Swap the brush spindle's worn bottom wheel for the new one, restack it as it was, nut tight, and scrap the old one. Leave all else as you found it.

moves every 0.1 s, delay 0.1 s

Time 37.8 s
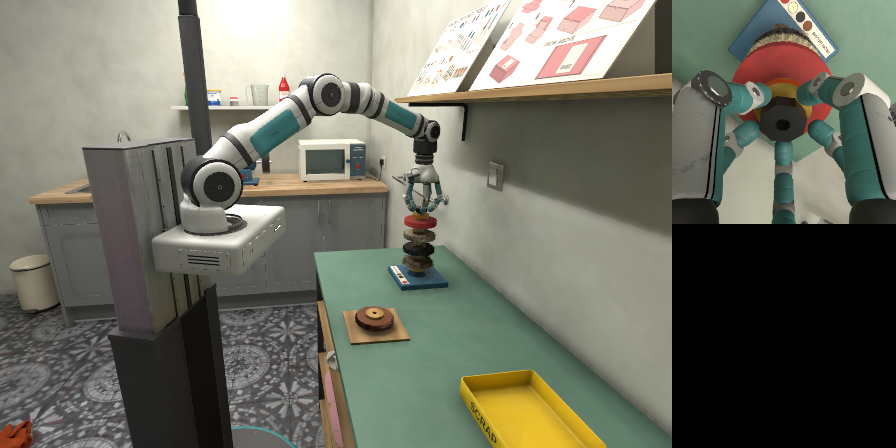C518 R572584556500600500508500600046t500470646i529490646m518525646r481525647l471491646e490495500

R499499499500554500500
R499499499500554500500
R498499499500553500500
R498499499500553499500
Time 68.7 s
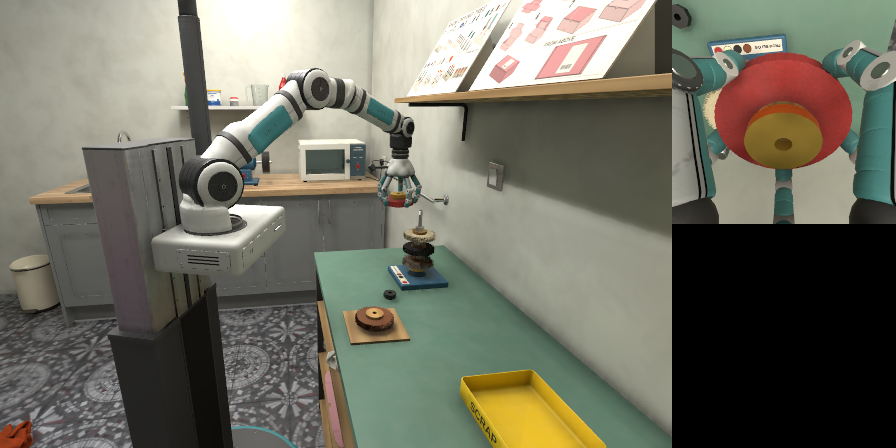C518 R554583574500600500576500565102t500440646i557482647m534547647r466547647l444482647e482491507

R479545518501495500500
R479546518500495500500
R479546518500494500500i466510492
R479546518501494500500
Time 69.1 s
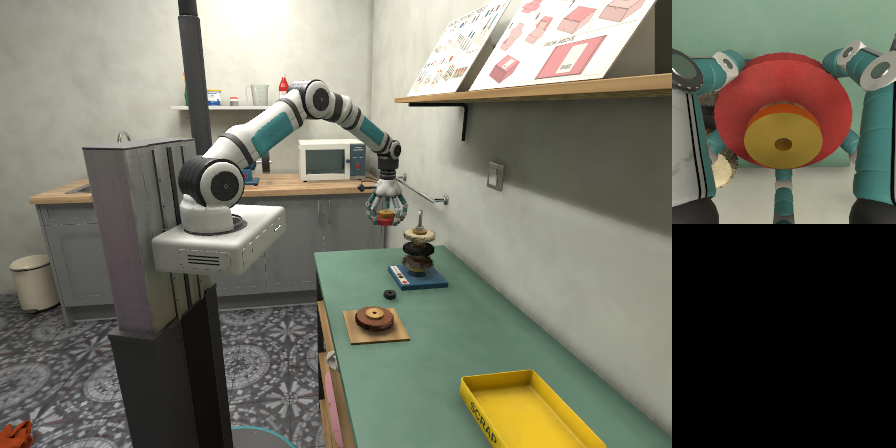C518 R545604583500600500571500571102t500440646i557482647m534547647r466547647l444482647e481498514

R480545518501494500500
R480545517501495500500
R480545517501495500500
R482544515500495499500
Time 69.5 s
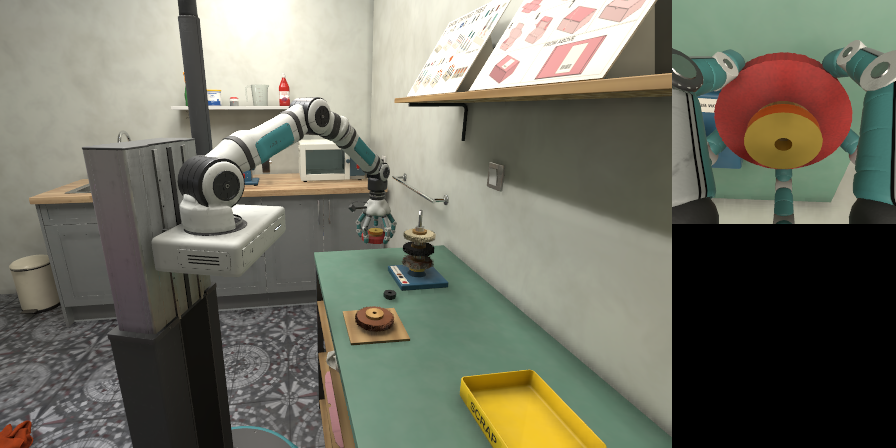C518 R537624591500600500564500576102t500440646i557481647m534547647r466547647l444482647e481509522

R486540512500496499500
R492530506
R497519501501499500500
R499510499
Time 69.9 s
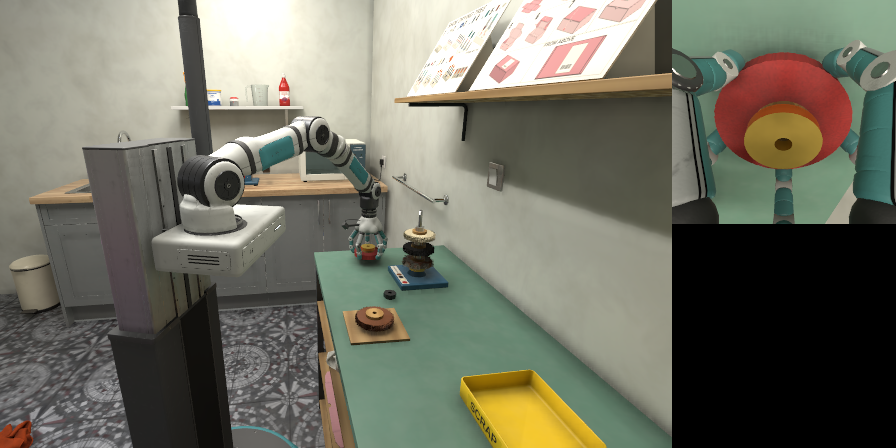C518 R531642596500600500560500580102t500440646i557481647m534547647r466547647l444482647e480522527

R499505499
hold
R498499499
hold
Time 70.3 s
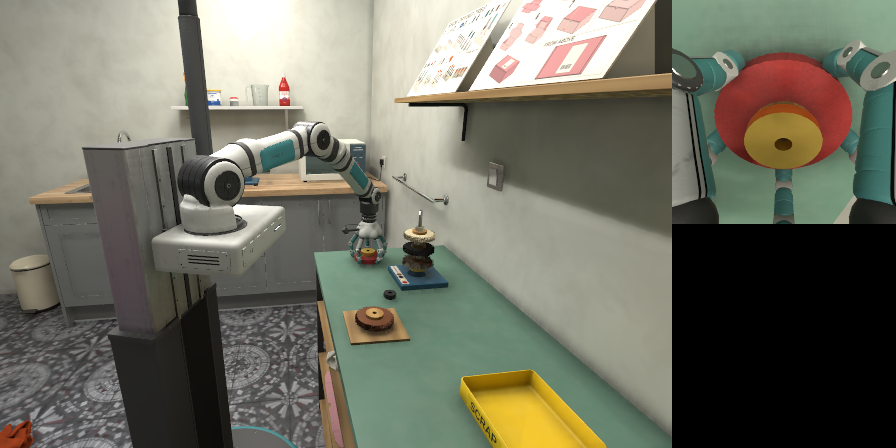C518 R531645596500600501560500580102t500440646i557481647m534547647r466547647l444482647e481524528

R499498499
Rt500518498i473507495m484478495r516479495l526509495
R499499499500499500500t500506499i491502499m494492499r505493499l509503499
R499499499500498500500t500499500i501500500m500501500r500500501l500500501
R499498499500497500500r500501500l499500500
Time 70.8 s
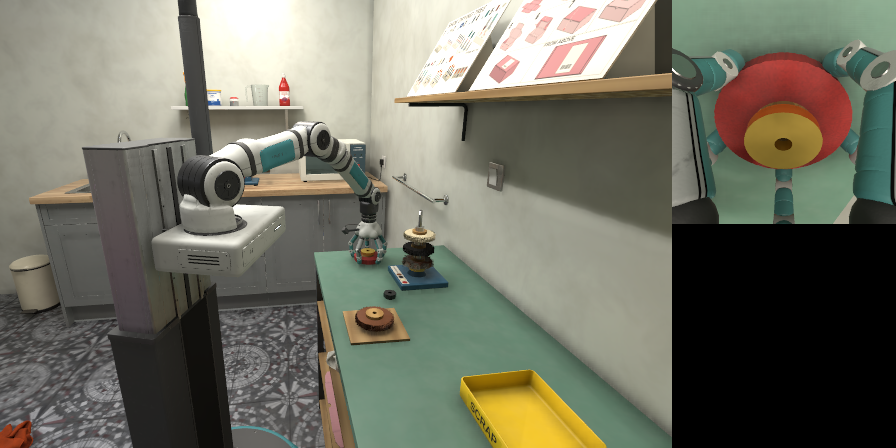C518 R531645596500600501560499580102t500439646i557481647m534547647r466547647l444481647e481524528

R499498499500497500500m500501500r500501500
Rt500499500i500500501l499500500
Rt500498500i502499500m502502500r499502500l498499500
Rt500494500i506498500m505506500r495506500l494498500
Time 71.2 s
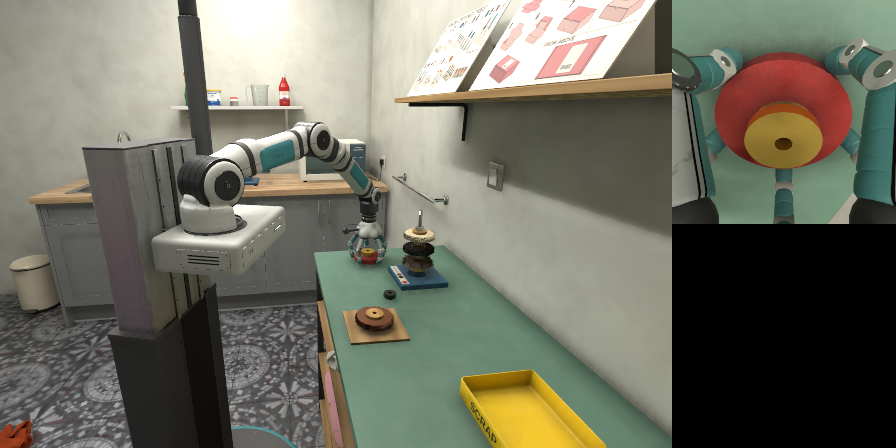C518 R531645596500600500557500582107t500437646i559481647m535549647r464549647l442481647e481524528

Rt500494500m505506500r495506500l494498500
Rt500497500i504499500m503504500
R499496499500501500500i501500500r499501500l499500500
R498491499500503500500t500499500i501500500m501501500r499501500l498500500
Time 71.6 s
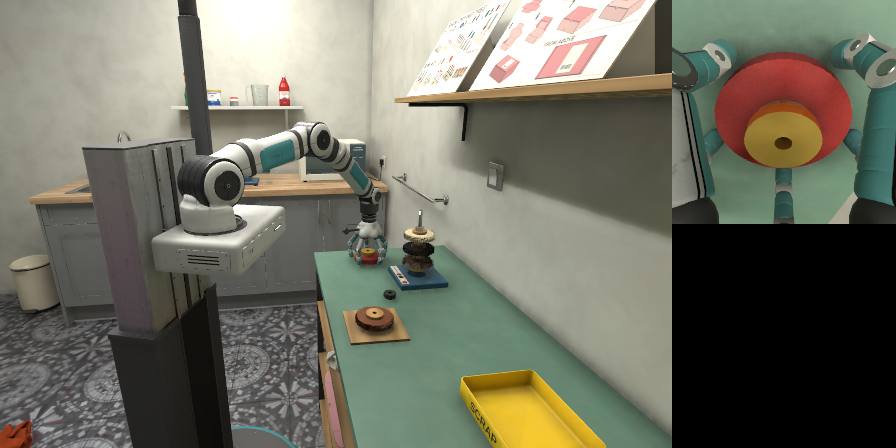C518 R531645596500600500557500582120t500431647i564479647m540555647r460554647l436479647e481524528

R499480498500504500500t500499500
R500467498
R503454496500502500500
R506444492500504500500
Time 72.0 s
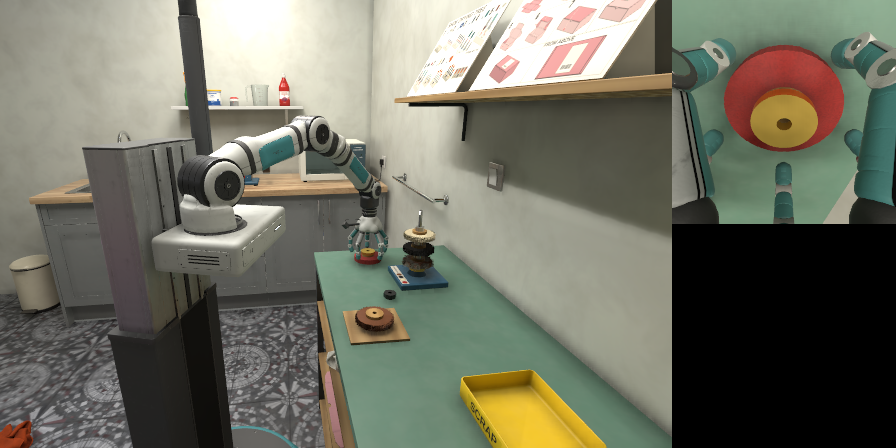C518 R531638596500600500560500580121t500431647i565479647m541555647r459555647l434479647e480519527

R508438489500505500500
R509437488500505500500
R510438488500505500500
R510438488500505500500
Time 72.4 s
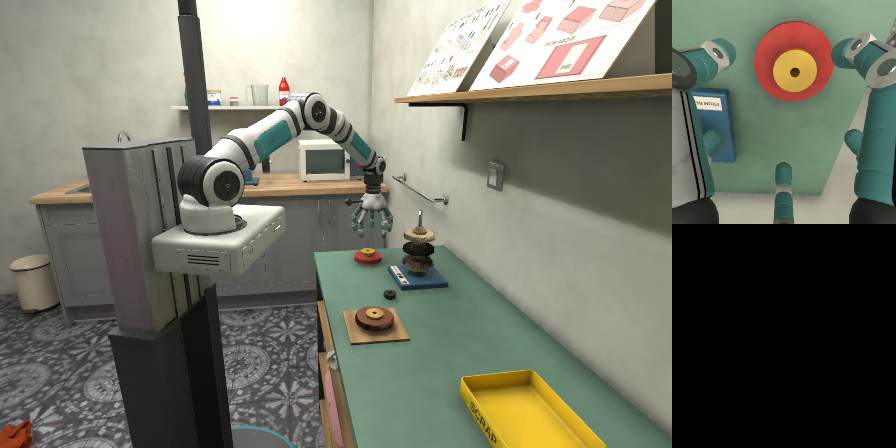C518 R535613592500600501565499576121t500431647i565479647m541555647r459555647l434479647e478503520

R513439485499505500500
R518443480499506500500
R526451473499506500500
R534463465500506500500
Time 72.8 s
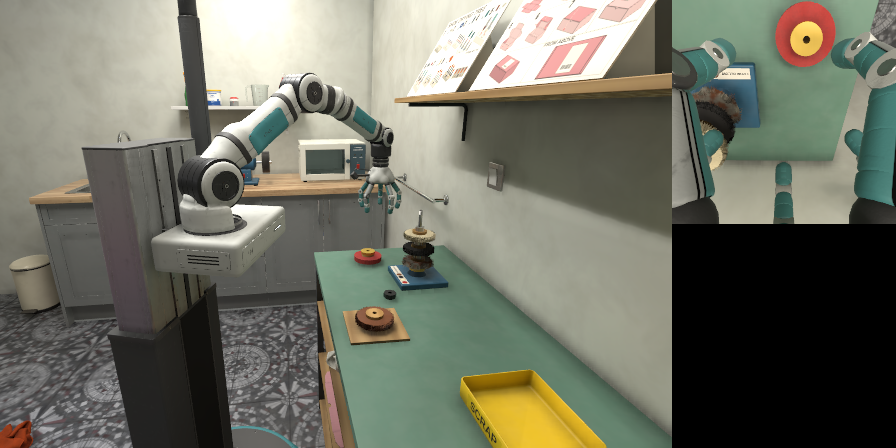C518 R541588586500600501571499571121t500431647i565479647m541555647r459555647l434479647e477492513

R539477459500506500500
R543489456500506500500
R542501457500505500500
R538514461499505500500
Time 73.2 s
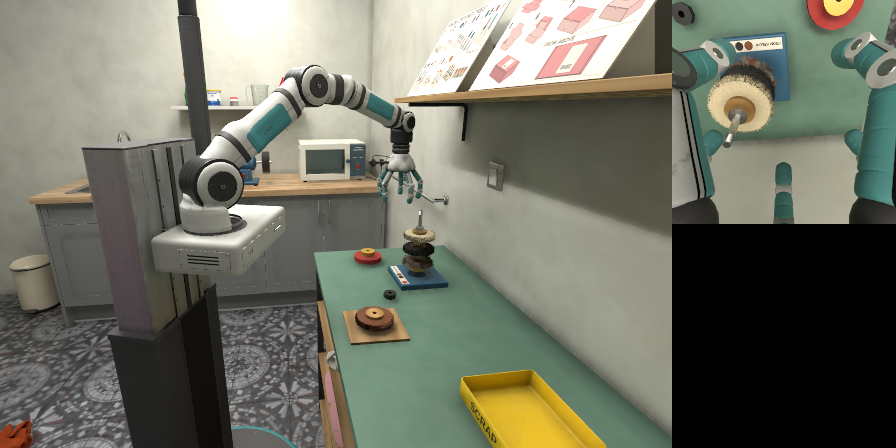C518 R558577570500600501577499564121t500431647i565479647m541555647r459555647l434479647e482489504

R530524469499505499500
R519534480500505499500
R509533489500504500500
R502524495500503500500
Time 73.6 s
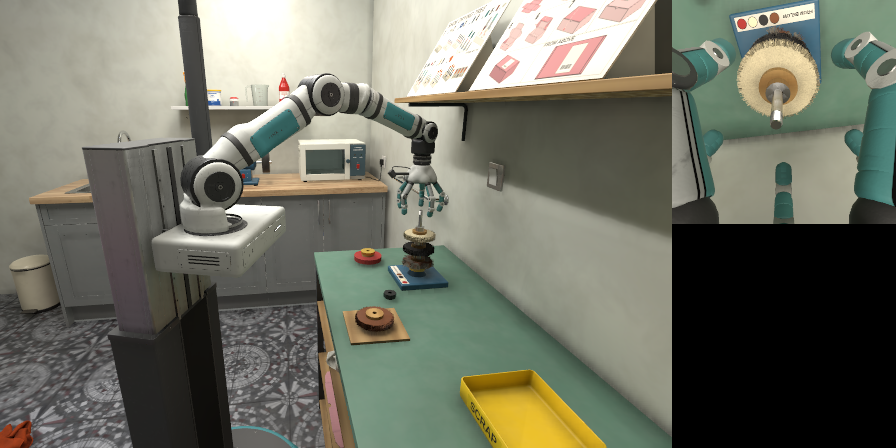C518 R571587557500600500581500558121t500431647i565479647m541555647r459555647l434479647e490495501

R500513498500502499500
hold
R498500499
hold
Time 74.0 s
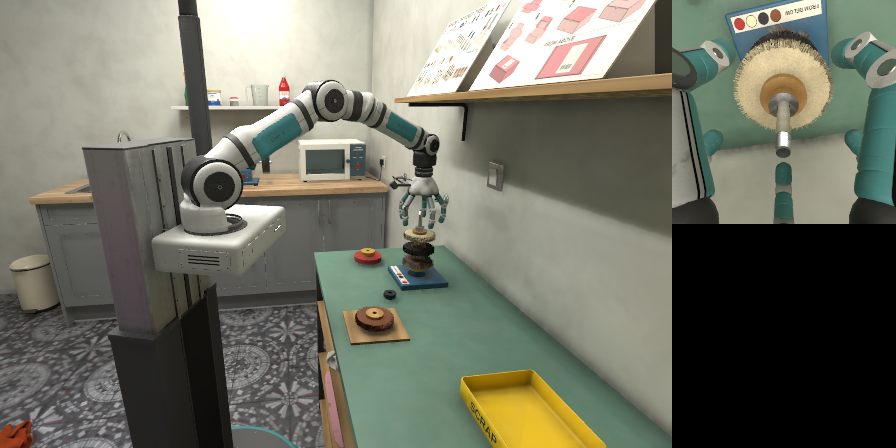C518 R573594556500600500583500556121t500431647i565479647m541555647r459555647l434479647e492498501

hold
R499505499
R499513499
R499522499
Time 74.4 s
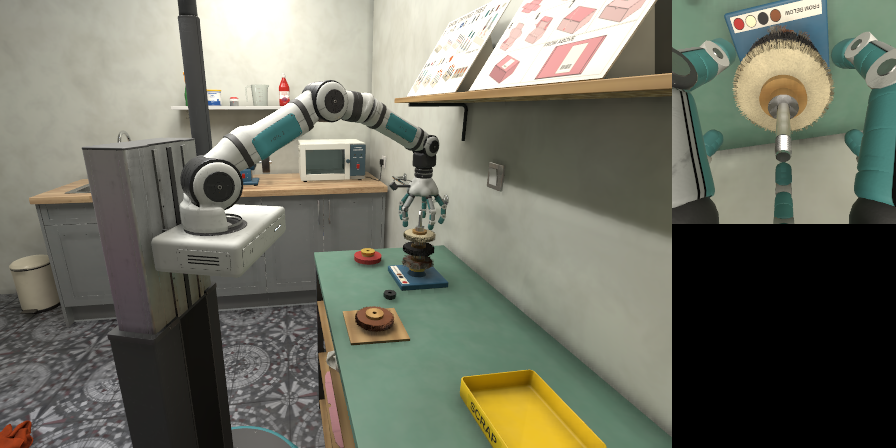C518 R572596556500600500583500556121t500431647i565479647m541555647r459555647l434479647e492498501

R499526499
R499522499
R498514499
R498506499
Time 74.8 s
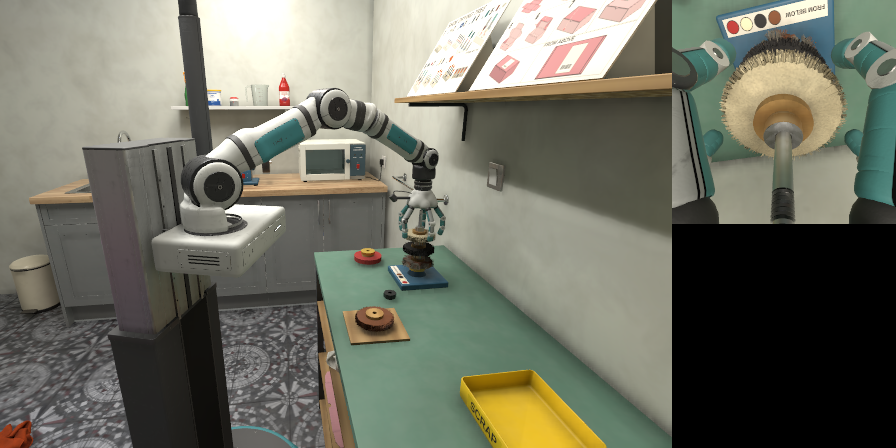C518 R573606556500600500583500556121t500431647i565479647m541555647r459555647l434479647e494503503

hold
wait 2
R499498499t500505500i497501500m498498500r502498500l502501500
Rt500506500i496501500m497497500r503497500l504501500
Ri496501500m497497500
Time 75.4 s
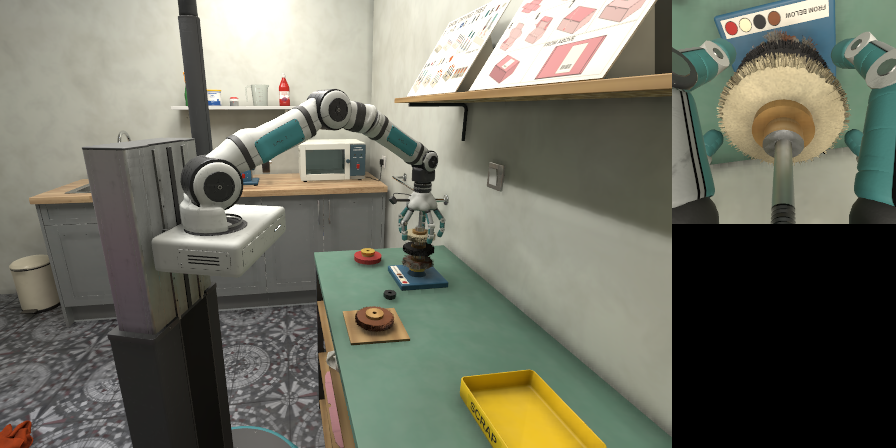C518 R573607556500600500583500556121t500432647i565479647m540555647r460555647l434479647e495503503

Ri496501500m497496500r503497500l504501500
Rt500501500i496501500m497496500r502497500l504501500
Rt500501500i496501500m497496500r502497500l504501500
Rt500502500i496501500m497496500r502497500l504501500
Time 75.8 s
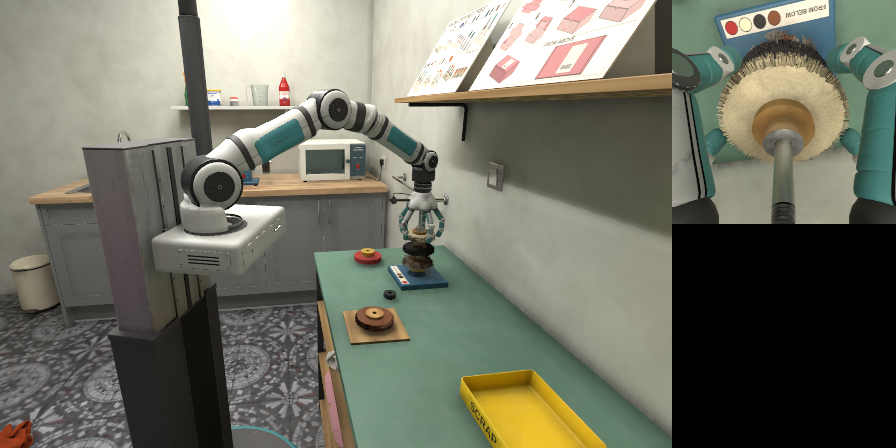C518 R573607556500600500583500556110t500437647i560481647m537551647r463551647l439480647e495503503

Rt500503500i496501500m497496500r502496500l504501500
Rt500503500i501500500m501500500r502496500l500500499
Rt500501500i499501500m499499500r501499500l501500500
Rt500509500i486505499m491488499r508489499l514505499
Rt500519498i472509495m483477495r516478495l527509496
Rt500526496i464511491m479470491r521471491l535511492
Rl534511492
hold
Rr520473492
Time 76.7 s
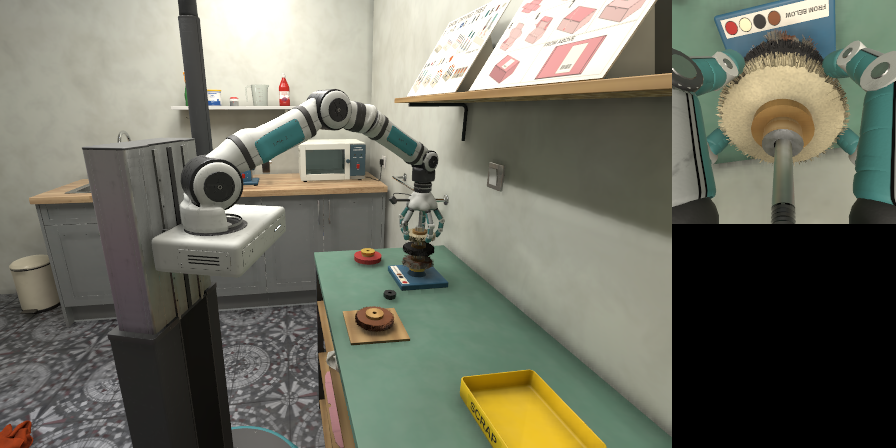C518 R573607556500600500583500556102t500439647i557482647m534547646r466547646l444481647e495503503

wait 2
R499494499
R499488499
R499478499
R498469499
R499462499
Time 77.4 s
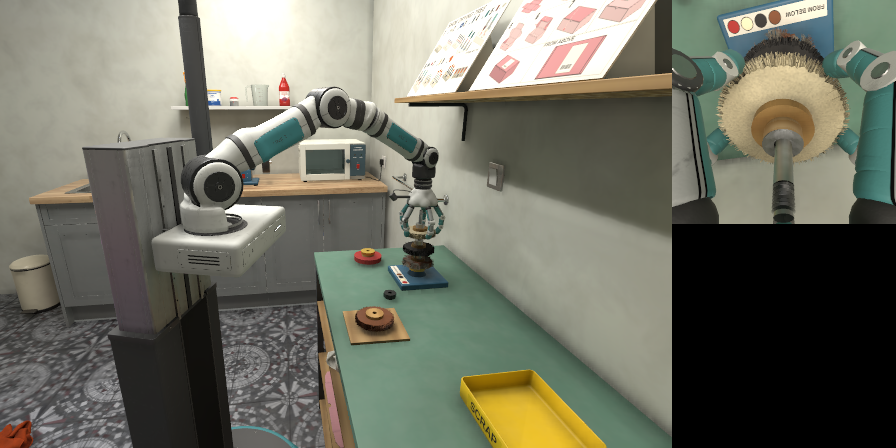C518 R573604556500600500583500556102t500439647i557482647m534547646r466547646l444481647e494502502

R499460499
R499459499
R498460499
R497467497i465509491r521473492
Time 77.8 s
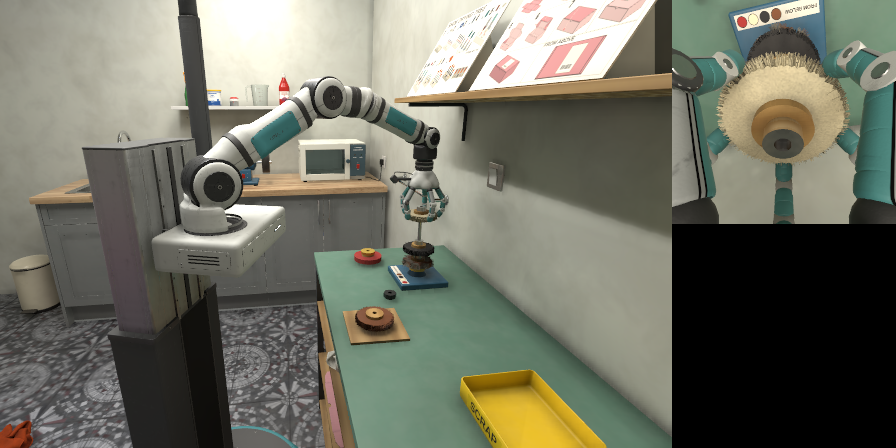C518 R573587556500600500583500556102t500439647i557482647m534547646r466547646l444481647e491496500

R495476494
R488487485500501500500
R480494475500503500500
R473500465500504500500
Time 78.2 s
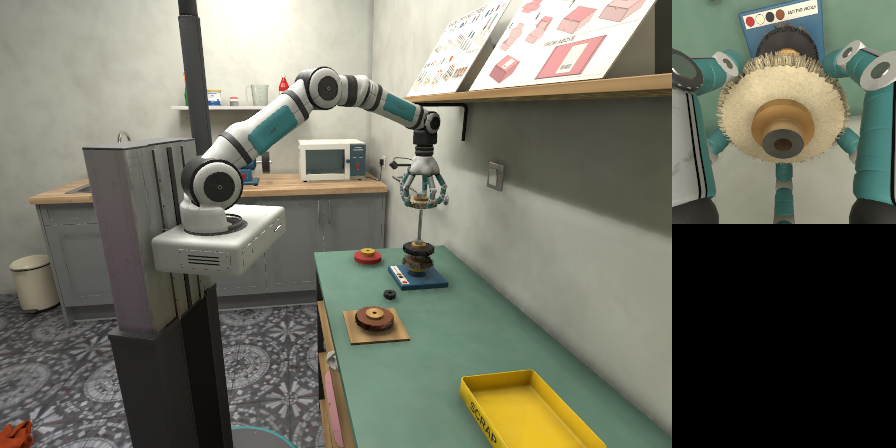C518 R571577553500600500583500555102t500439647i557482646m534547646r466547646l444482647e487489498

R472506459500504500500
R480519459500505500500
R493531464500505501500
R505542471499505501500
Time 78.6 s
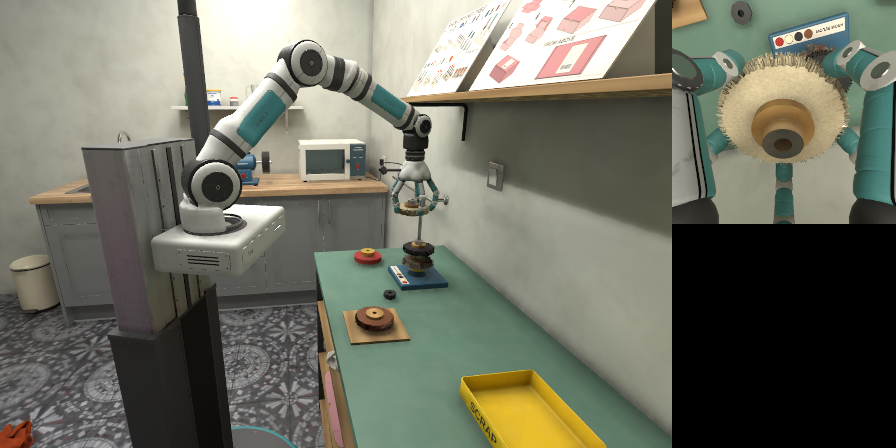C518 R561580538501600501587499550102t500439647i557482646m534547646r466547646l444482647e480477489

R513547477499504500500
R516549479500504500500
R516548479500505500500
R515548479500505499500
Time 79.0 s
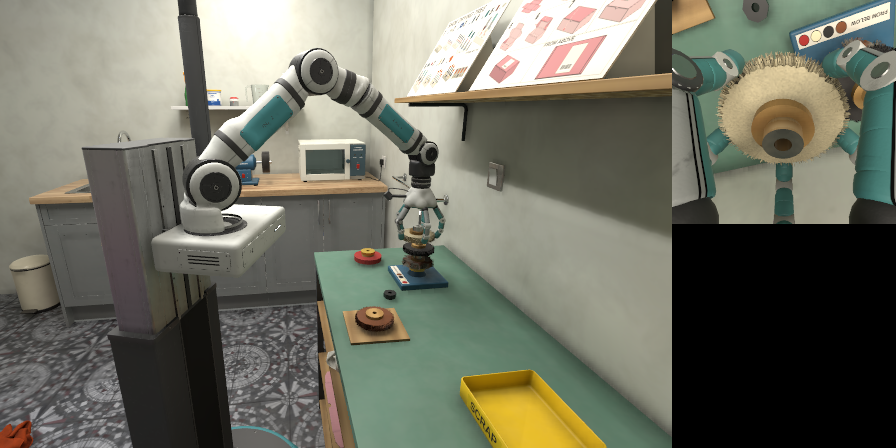C518 R566600527500600500590500544102t500439647i557482646m534547646r466547646l444482647e488484488

R515549479500504499500
R516549479500504499500
R516548479501504500500
R513546482501504500500
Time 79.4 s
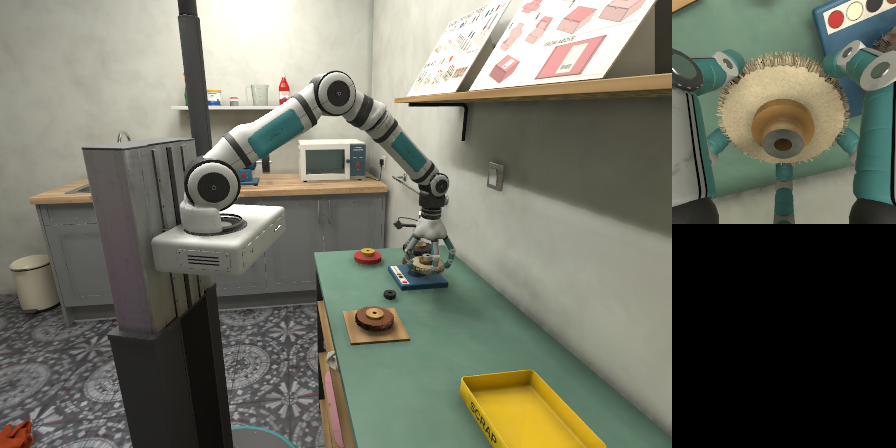C518 R573622518500600500592500538102t500439647i557482646m534547646r466547646l444482647e498496487

R511543485500503499500
R506533491
R502522496500501499500
R499512499
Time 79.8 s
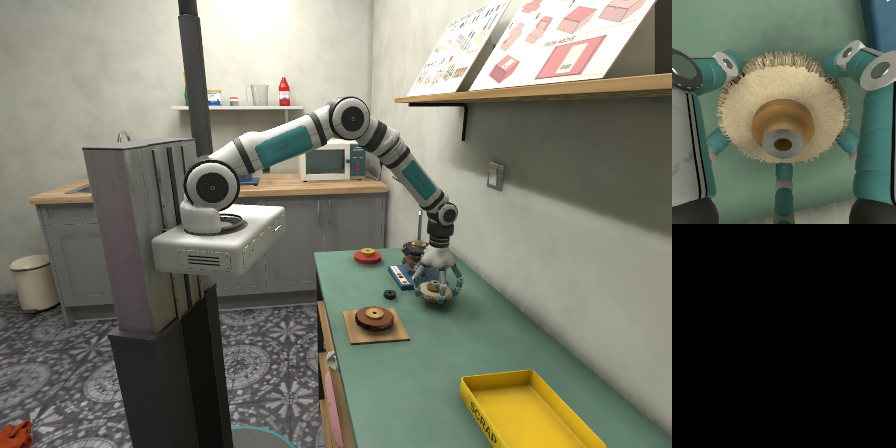C518 R578639513500600500594500534102t500439647i557482646m534547646r466547646l444482647e506509486

R498507499
R499502499
hold
hold
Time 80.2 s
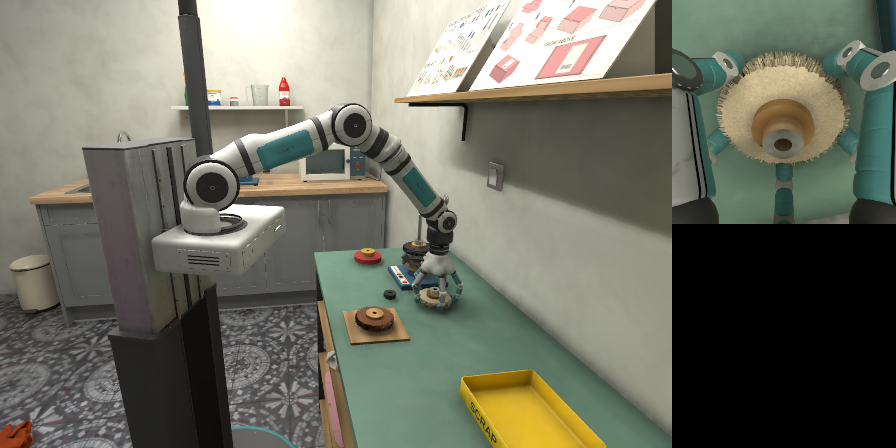C518 R578644512500600500594500534102t500439647i557482646m534547646r466547646l444482647e507512486

R499499499500499500500t500519497i473507495m485478495r515479495l526508495
R499499499500498500500t500506500i491502500m495492500r505493500l509503500
R499499500500497500500t500499500i501500500m500500501r500500501l500500501
R499499500500497500500m500501500r500501500l499500500
hold
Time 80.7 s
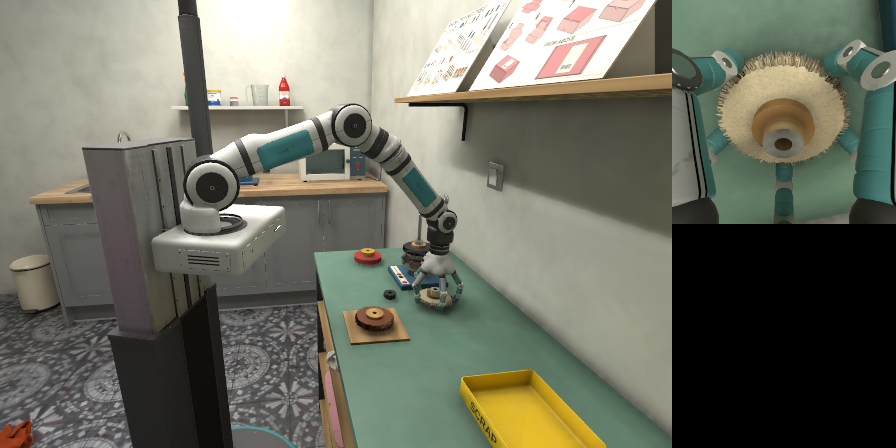C518 R578644512500600500593500536104t500438647i558481647m535548647r465548647l443481647e507512487

Rt500499500i500499500m500500499r500500499l500500499
Rt500497500i502499500m502502500r499502500l498499500
Rt500494500i506498500m505507500r495507500l494498500
Rt500494500i506498500r495507500l493498500
R499496499500501499500t500497500m503504500r496504500l496499500
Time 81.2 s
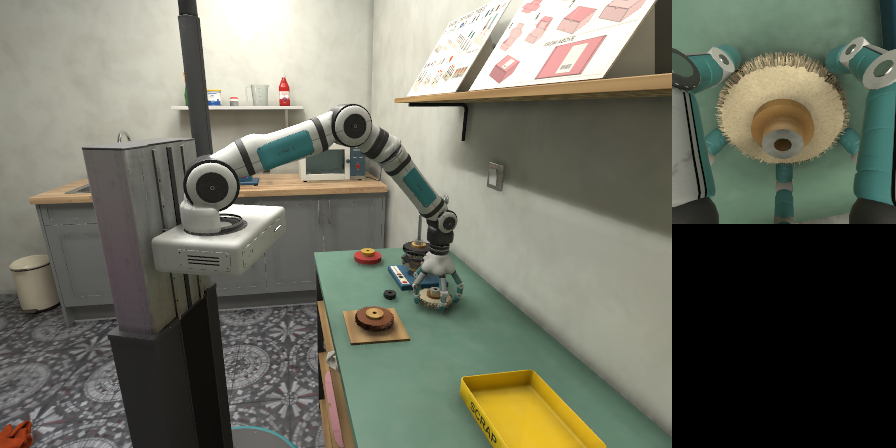C518 R578645512500600500593500537112t500434647i561480647m537551647r463551647l439480647e507513487

R499490499500503499500r499501500
R497481499501504500500t500501500
R494470499
R486463500
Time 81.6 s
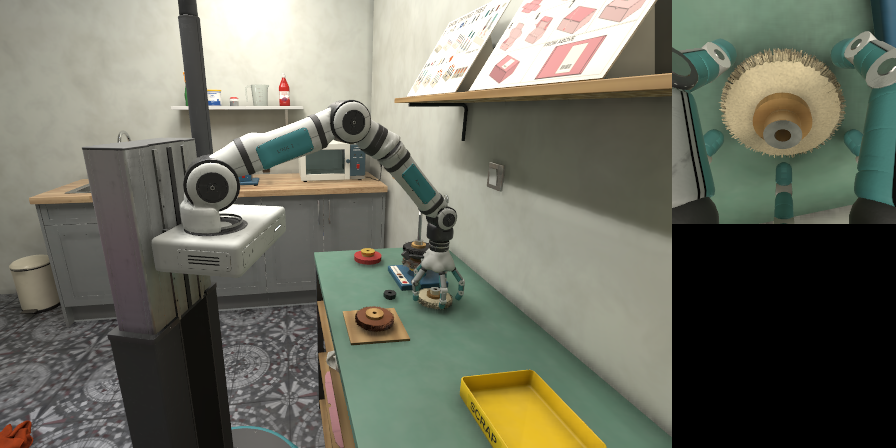C518 R578641512500600500594499534120t500431647i565479647m540555647r460555647l435479647e506509486

R472461501500500499500
R460461501500500498500
R455459502500500498500
R454459505501500498500
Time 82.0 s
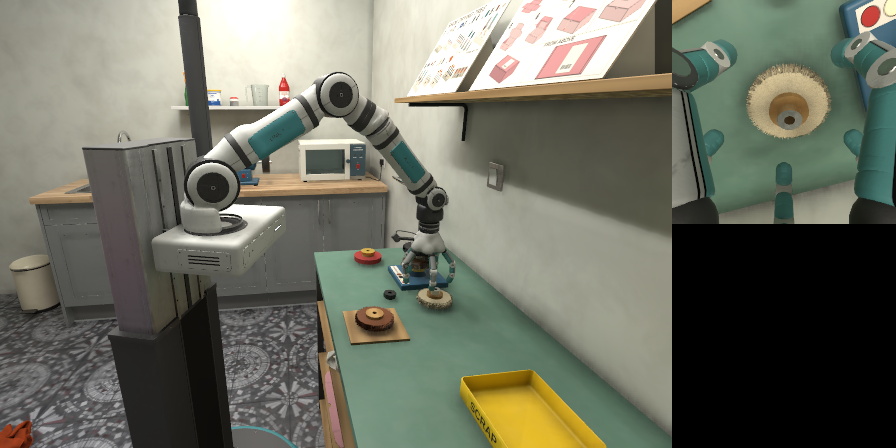C518 R568625513502600501594498533120t500432647i565479647m540555647r460555647l435479647e497492485

R455462510501500498500
R462467519
R474476531501501499500
R489487542501501498500
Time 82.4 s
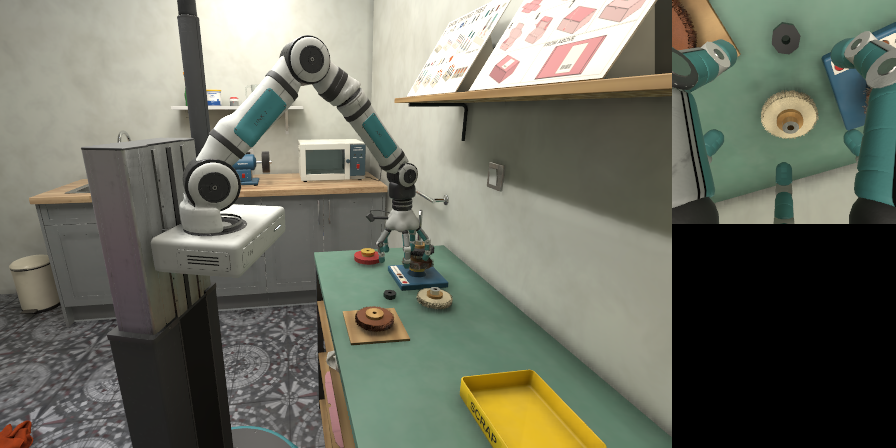C518 R550609517506600502594494533120t500432647i565479647m540555647r460555647l435479647e480476484

R502498550501500498500
R510504552501500498500
R513507547
R511506536501500499500
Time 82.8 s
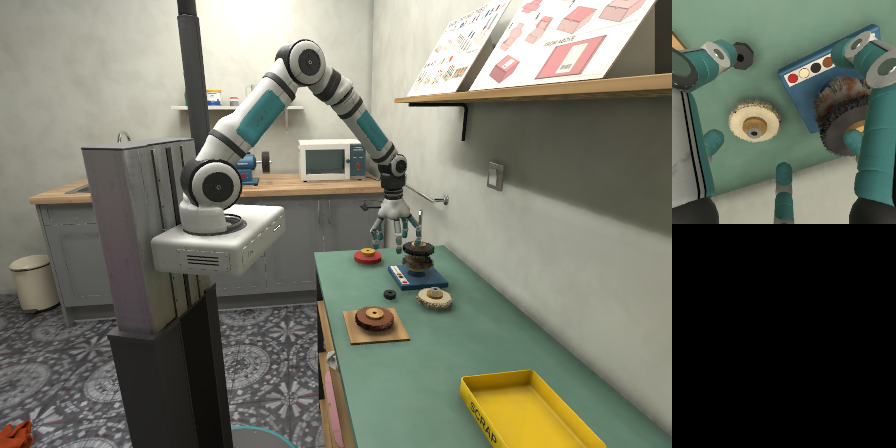C518 R549607538509600503594491532120t500432647i565479647m540555647r460555647l435479647e479478492

R507504522
R503502511
R501500504501500499500
hold
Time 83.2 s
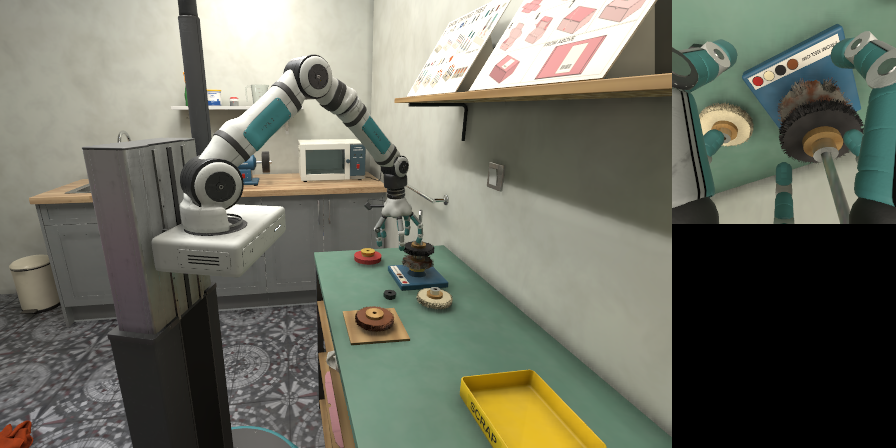C518 R553610549509600503594490532120t500432647i565479647m540555647r460555647l435479647e482485498

hold
Rt500509500i491503500m504506500r496506500l508503500
Rt500519501i487504500m506508499r494508499l513504500
Rt500505504i487504500m508511497r492511497l513504500
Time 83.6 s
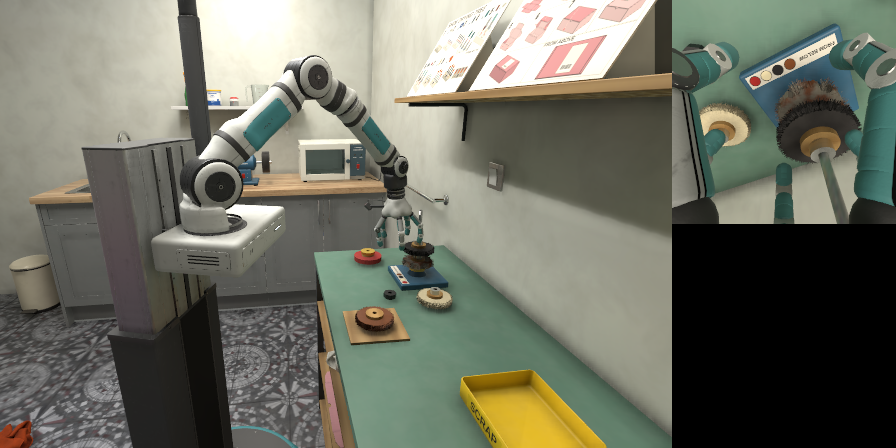C518 R553610549510599504594489532121t500437647i561480647m542558647r458558647l439480647e482485498

Rt500506504m508511497r492511497
Rt500506504m508511496r492511496
Rt500509503m508511496r492511496
Rt500511502m507509496r493509496
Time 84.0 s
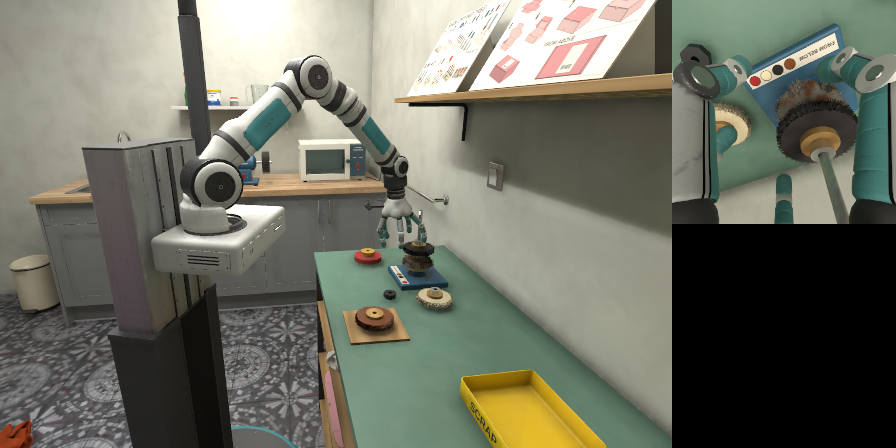C518 R553610549510599504594489532135t500448652i551483647m551570643r449571643l449483647e482485498

Rt500513501m505507497r495507497
Rt500516500m504506498r496506498
Rt500516498m503505498r497505498
Rt500517497m503504498r497504498
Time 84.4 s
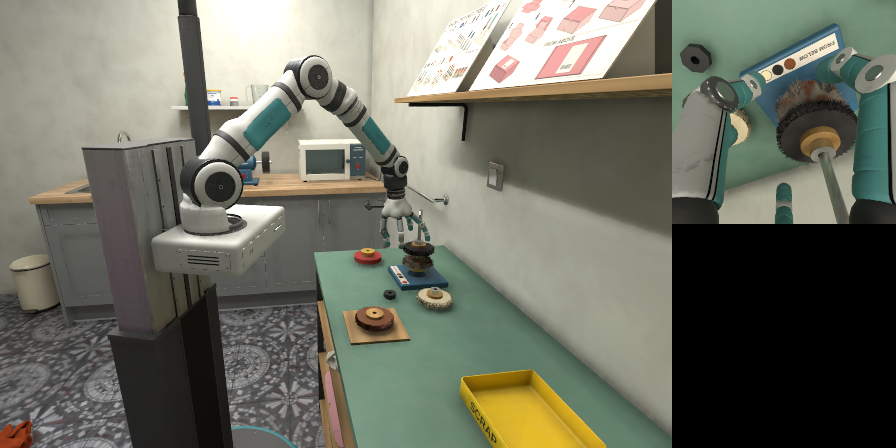C518 R553610549510599504594489532140t500464653i551483647m558580640r442580640l449483647e482485498

Rt500517496m503504498r497504498
Rt500516496m503504498r497504498
R501501500t500515495
R504506501t500515494m503503498r497503498
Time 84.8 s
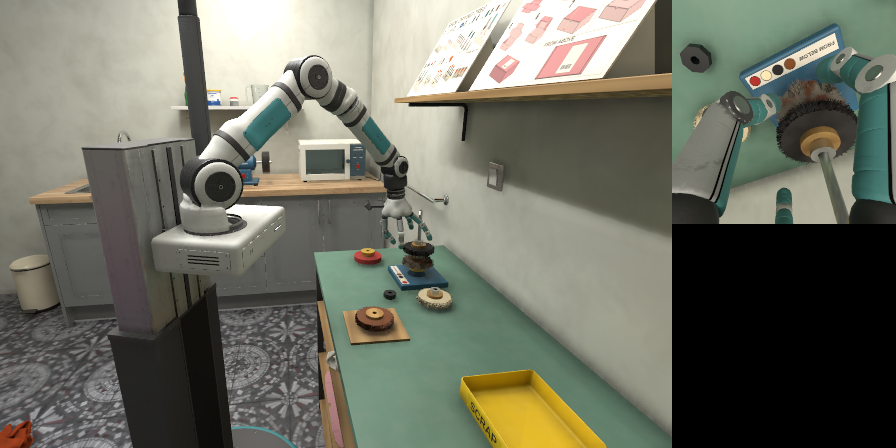C518 R553610549510599504594489532134t500485648i551483647m561585637r439585637l449483647e482485498

R508513502m503503498r497503498
R511519503m502503498r498503498
R509521502m502503498r498503498
R504519500
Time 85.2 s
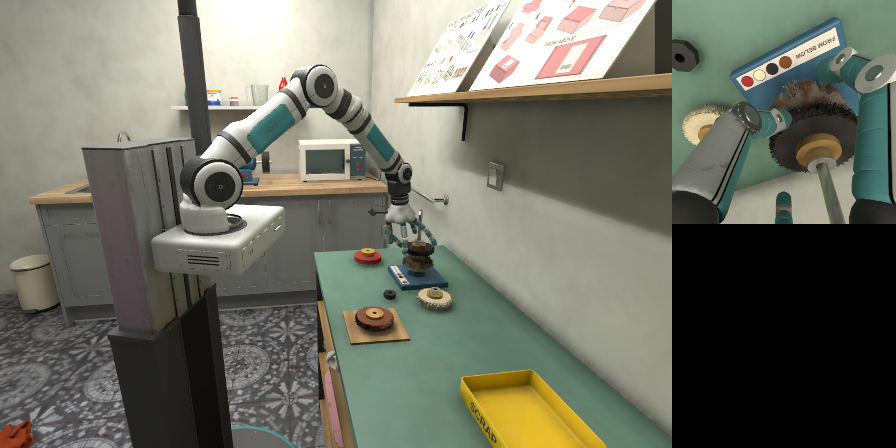C518 R557617551510599504594490532131t500497643i551483647m564588635r436588635l449483647e486490500

R500513499
R499508499
hold
hold
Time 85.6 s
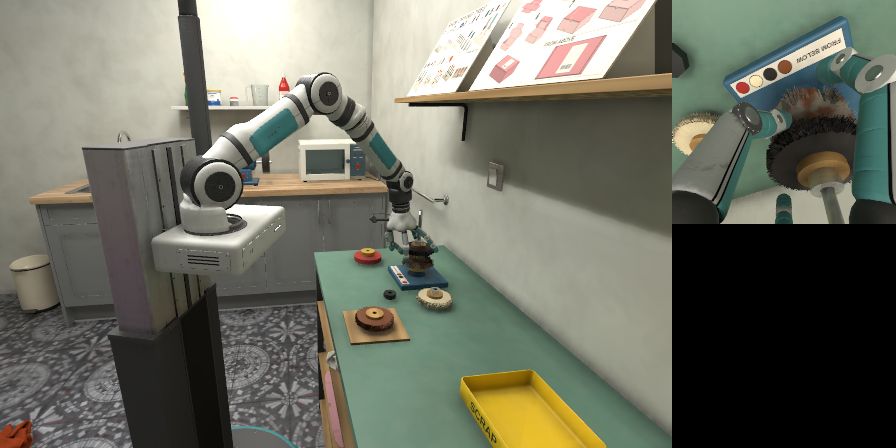C518 R558622551510599504594490532133t500497643i551483647m565589634r435590634l449483647e488494502

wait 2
R499499500m496495505r504494505
Rm493490507r507490507
Rm493490507r507490507
Rm492490507r508490507
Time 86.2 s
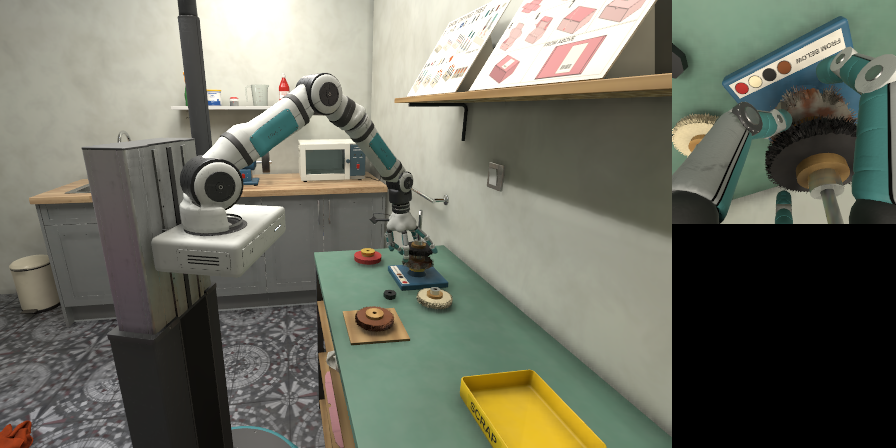C518 R558623551510599504594489532126t500497643i551483647m562585638r438585638l449483647e489494502

Rm492490506r508490506
Rm492490506r508490506
R498500498499500500500m492491505r509491505
R497500498
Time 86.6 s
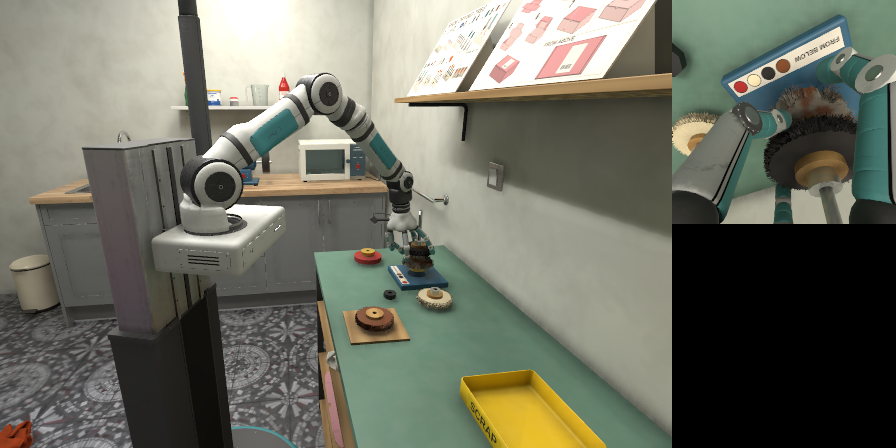C518 R558622551510599504594489532116t500497643i551483647m558578643r442578642l449483647e489494502

Rm491493504r508494504
Rt500500501
Rt500499502m491494504
hold
Rt500502498
R499499499t500502498
R501497500
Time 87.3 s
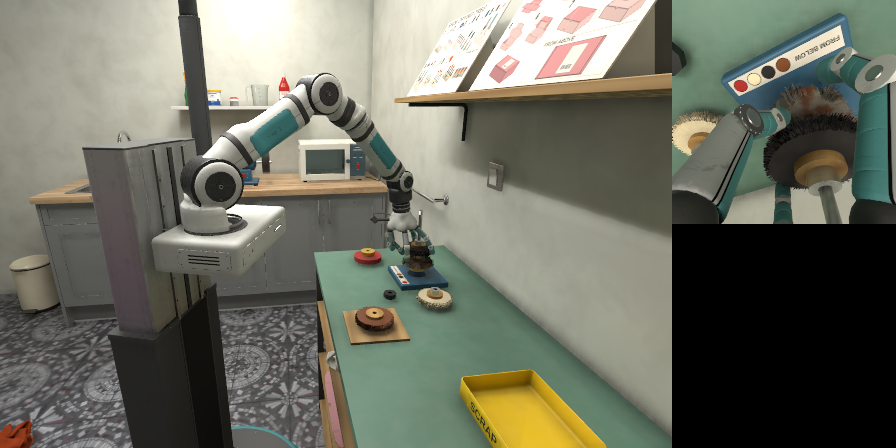C518 R559622551511599504594489532115t500496645i551483647m558577643r442577643l449483647e488494502

R501490500t500502498
R500482499
R500471499m492496503r508497503
R499464499
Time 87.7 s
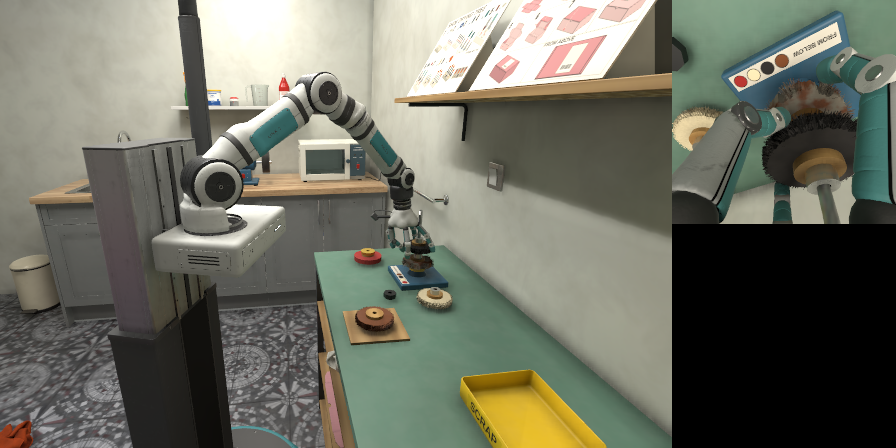C518 R559619551510599503594490532114t500496644i551483647m557576644r442576643l449483647e488493502

R499460499
R499460499
R499460499
R499459499
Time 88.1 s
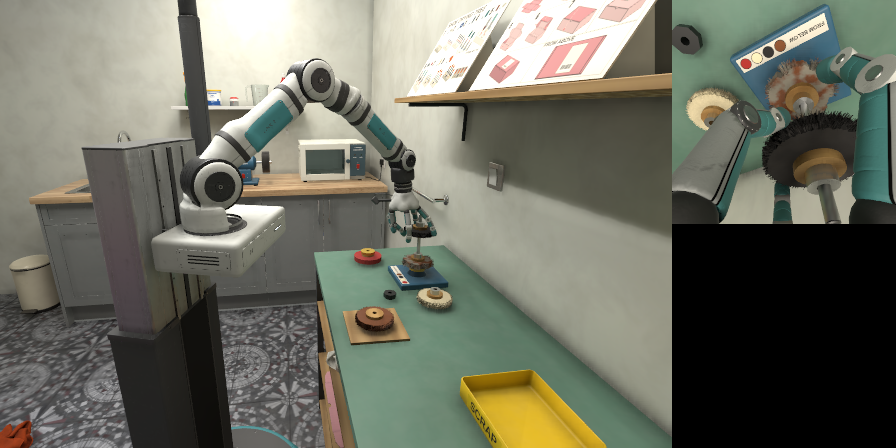C518 R559603551510599503594489532114t500495644i551483647m557576643r442576643l449483647e483486498

R499459499
R498460499
R497460499
R494461499
